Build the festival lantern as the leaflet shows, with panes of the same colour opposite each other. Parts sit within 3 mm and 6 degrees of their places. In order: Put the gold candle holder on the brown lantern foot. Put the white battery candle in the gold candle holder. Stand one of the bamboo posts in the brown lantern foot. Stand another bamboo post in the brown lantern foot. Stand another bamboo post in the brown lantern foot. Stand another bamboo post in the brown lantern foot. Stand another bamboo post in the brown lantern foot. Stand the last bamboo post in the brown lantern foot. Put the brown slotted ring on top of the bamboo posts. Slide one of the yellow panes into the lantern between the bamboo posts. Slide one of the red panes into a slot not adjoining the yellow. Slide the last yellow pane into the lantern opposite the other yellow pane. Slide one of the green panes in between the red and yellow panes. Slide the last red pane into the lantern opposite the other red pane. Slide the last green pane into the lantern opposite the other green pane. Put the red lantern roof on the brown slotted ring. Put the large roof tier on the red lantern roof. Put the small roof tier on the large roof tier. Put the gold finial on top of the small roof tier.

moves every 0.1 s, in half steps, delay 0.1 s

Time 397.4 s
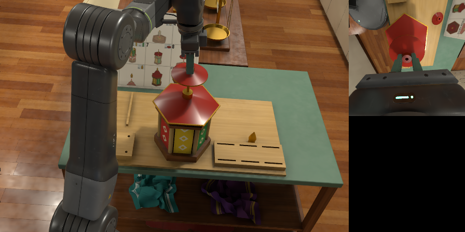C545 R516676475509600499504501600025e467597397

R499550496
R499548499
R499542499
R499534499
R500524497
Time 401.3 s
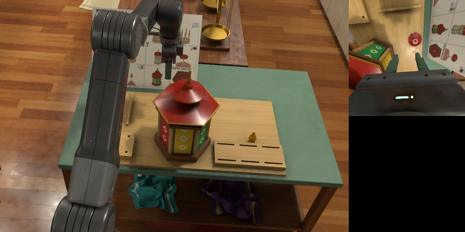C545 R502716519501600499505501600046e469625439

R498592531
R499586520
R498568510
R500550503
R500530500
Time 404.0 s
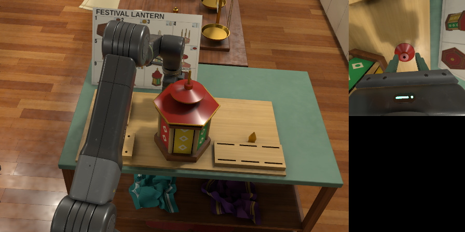C545 R505746518500600500521500598046e473636448

R502506496501526499500
R502506496501526499500
R502506493500526500500
R502506493500524500500
R503506495500524500500
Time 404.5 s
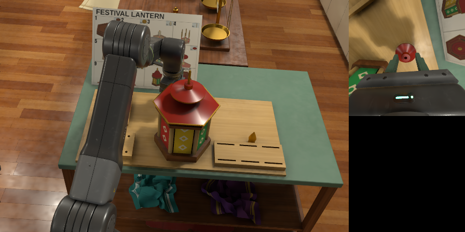C545 R505748517500600500542500591046e473636448

R502504496500526500500
R500506494500526500500
R500506494500524500500
R503506495500524500500
R503504495500524500500
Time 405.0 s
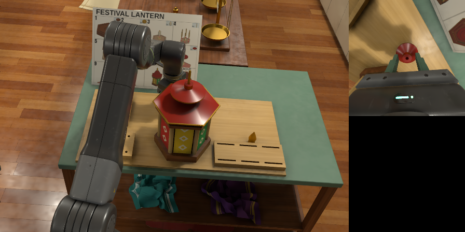C545 R505750516500600500561500579046e474637448

R500504494500520500500
R499502496500514500500
R500502497500510500500
hold
hold
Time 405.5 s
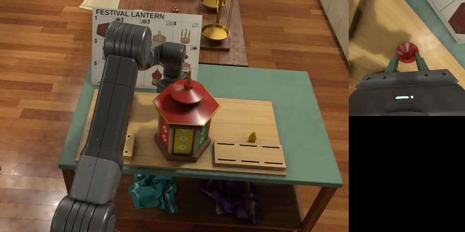C545 R506751516500600500573500568046e474637448

R500498497
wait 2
R500498497500500500460
R500498497500500500460
R500498497500500500460
R500498497500500500466
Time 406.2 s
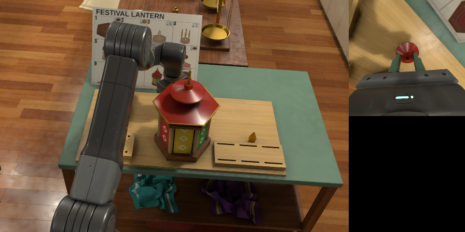C545 R506751516500600499574500567026e474637448

hold
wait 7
R500488500
R500472500
R500448497
R500428497
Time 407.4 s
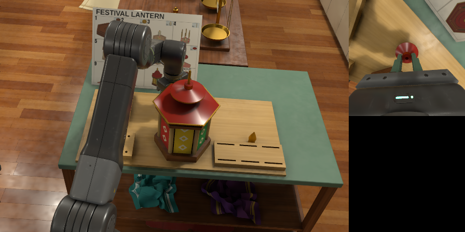C545 R506748516500600499574500567025e474636448

R500408497
R500396500
R500390497
R500390497
R500388497
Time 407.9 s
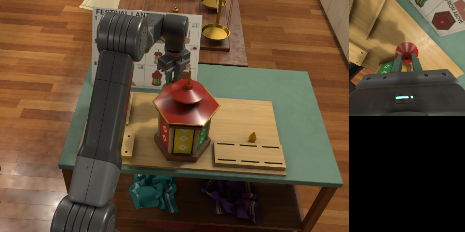C545 R506722516500600500574500567025e472626439

R501388499
R501388499
R500390497
R501392489
R504394478
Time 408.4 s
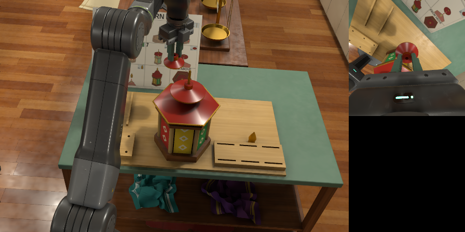C545 R506693515500600500574500567025e470618432

R509402459
R513414443
R517432423
R521446409
R524460401
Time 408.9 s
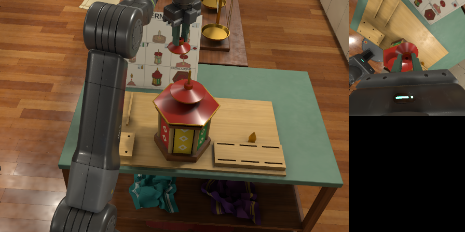C545 R509670501500600500574500567025e470609420

R523470399500500500500
R521482406
R519492419
R513504443
R508512464
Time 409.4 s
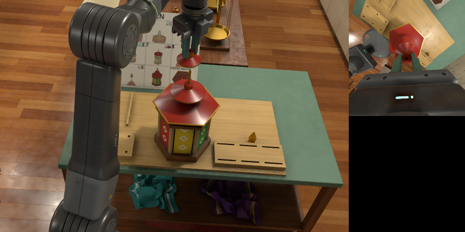C545 R515665478500600500574500567025e468599400

R502514482
R500510492
R500506497
hold
hold
